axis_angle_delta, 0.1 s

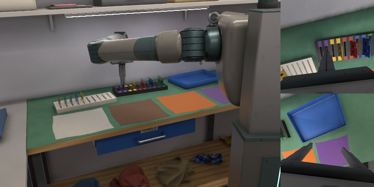R 669 28 160, 0 0 -100, 0 -100 0, 128. L 614 565 67, 0 0 -100, 34 -94 0, 0. Base. Camera -877 389 534, 94 5 -34, 4 -100 -4

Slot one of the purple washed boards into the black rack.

right position: 0.0 0.0 0.0; rotation: 0.88 -0.45 0.16 0.1
left position: 0.0 -0.1 -0.8; gripper: 0.0
